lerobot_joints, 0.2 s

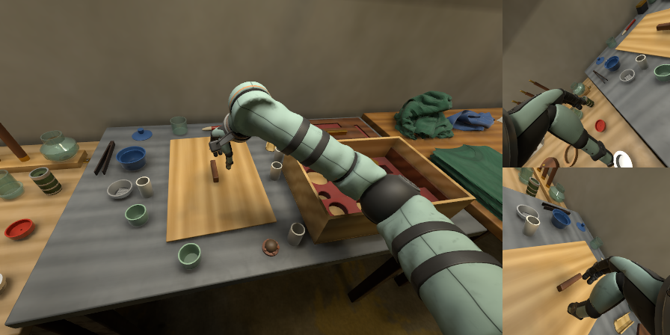R joints 83 40 -41 91 82 -101 67, 648 -73 115, -1 -2 -100, 94 35 -2, 46, tips 13 10 104, 18 69 105, 4 69 105. L joints 41 93 -1 118 107 -93 68, 520 359 190, 0 -1 -100, -100 0 0, 81, tips 13 10 103, 18 -89 104, 3 -90 105. Torso joints 119. Base. Head -14 26. Camera 243 -22 465, 70 -22 -68, -24 -97 8
{"right_j1.pos": 82.9, "right_j2.pos": 39.8, "right_j3.pos": -41.2, "right_j4.pos": 90.6, "right_j5.pos": 82.1, "right_j6.pos": -100.6, "right_j7.pos": 66.5, "right_grip.pos": 57, "right_thumb_x.pos": 12.6, "right_thumb_y.pos": 10.2, "right_thumb_z.pos": 104.4, "right_index_x.pos": 17.6, "right_index_y.pos": 68.5, "right_index_z.pos": 105.3, "right_middle_x.pos": 3.6, "right_middle_y.pos": 68.9, "right_middle_z.pos": 105.2, "left_j1.pos": 40.8, "left_j2.pos": 92.7, "left_j3.pos": -1.2, "left_j4.pos": 117.8, "left_j5.pos": 106.7, "left_j6.pos": -93.1, "left_j7.pos": 68.2, "left_grip.pos": 100, "left_thumb_x.pos": 12.7, "left_thumb_y.pos": 10.3, "left_thumb_z.pos": 103.3, "left_index_x.pos": 17.8, "left_index_y.pos": -89.1, "left_index_z.pos": 104.3, "left_middle_x.pos": 3.5, "left_middle_y.pos": -89.5, "left_middle_z.pos": 105.2, "t1.pos": 119.4, "forward.pos": 0.0, "left.pos": 0.0, "turn_left.pos": 0.0, "pan.pos": -14.4, "tilt.pos": 25.7}

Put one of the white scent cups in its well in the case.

{"right_j1.pos": 85.0, "right_j2.pos": 32.0, "right_j3.pos": -42.0, "right_j4.pos": 83.2, "right_j5.pos": 80.6, "right_j6.pos": -94.2, "right_j7.pos": 54.4, "right_grip.pos": 57, "right_thumb_x.pos": 12.5, "right_thumb_y.pos": 10.1, "right_thumb_z.pos": 104.4, "right_index_x.pos": 17.5, "right_index_y.pos": 69.1, "right_index_z.pos": 105.3, "right_middle_x.pos": 3.6, "right_middle_y.pos": 68.5, "right_middle_z.pos": 105.1, "left_j1.pos": 40.7, "left_j2.pos": 92.7, "left_j3.pos": -1.0, "left_j4.pos": 117.8, "left_j5.pos": 106.8, "left_j6.pos": -93.1, "left_j7.pos": 68.2, "left_grip.pos": 100, "left_thumb_x.pos": 12.7, "left_thumb_y.pos": 10.3, "left_thumb_z.pos": 103.3, "left_index_x.pos": 17.8, "left_index_y.pos": -89.1, "left_index_z.pos": 104.3, "left_middle_x.pos": 3.5, "left_middle_y.pos": -89.5, "left_middle_z.pos": 105.2, "t1.pos": 119.4, "forward.pos": 0.0, "left.pos": 0.0, "turn_left.pos": 0.0, "pan.pos": -14.4, "tilt.pos": 25.7}
